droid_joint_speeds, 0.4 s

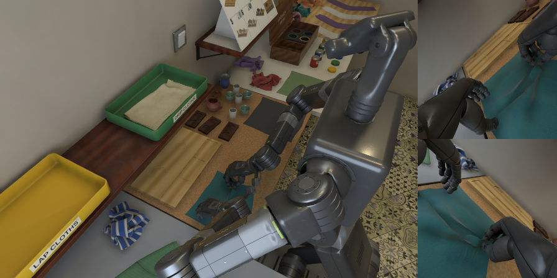R joints 38 33 -95 115 -4 -74 87, 304 -49 14, 2 3 -100, 98 19 3, 0, tips 16 46 121, 22 58 125, 4 59 125, -12 55 121, -27 56 109. L joints 57 45 -116 124 -3 -69 102, 300 127 36, 3 -3 -100, -98 19 -4, 52, tips 15 -13 124, 21 -80 126, 4 -81 126, -13 -81 122, -28 -83 109. Torso joints 375. Base. Camera 28 638 1047, 34 -60 -72, -87 -49 0

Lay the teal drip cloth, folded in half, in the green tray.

[0.00, 0.00, 0.00, 0.01, 0.01, -0.01, 0.00, 1.00, 0.000, 0.000, 0.000, 0.000, 0.000, 0.000, 0.000, 0.000, 0.000, 0.000, -0.004, 0.000, 0.000, -0.002, 0.000, 0.04, -0.01, -0.06, 0.02, -0.01, -0.02, 0.04, 0.40, -0.002, 0.006, 0.000, 0.000, -0.004, 0.000, 0.000, -0.005, 0.000, 0.000, -0.005, 0.000, 0.000, -0.007, 0.000, -0.004, 0.000, 0.000, 0.000]
